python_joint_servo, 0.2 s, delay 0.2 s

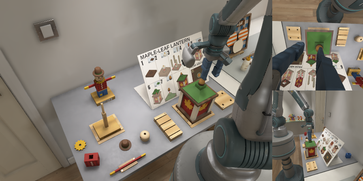R joints 42 15 128 0 37 -20, 332 -268 249, 1 0 -100, 37 93 0, 41. Torso joints 262. Base. Camera 0 367 852, 54 -41 -73, -61 -79 -1
arm.servo_j([0.726, 0.254, 2.231, 0.003, 0.649, -0.352])
arm.gripper.move(0.041)
torso.move(0.262)
base.move(0.000, 0.000, 0.000)

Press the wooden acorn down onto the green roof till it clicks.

arm.servo_j([0.726, 0.182, 2.213, 0.001, 0.738, -0.349])
